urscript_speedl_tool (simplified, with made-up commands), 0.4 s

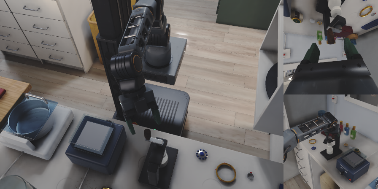R -34 641 364, 22 81 -54, 93 0 37, 72. Camera 1749, -5 80 59, 100 7 0

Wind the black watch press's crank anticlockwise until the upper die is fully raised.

speedl(in_tool([-0.028, -0.002, -0.149, 0.00, 0.00, 0.00]), a=5)
rq_move(0)
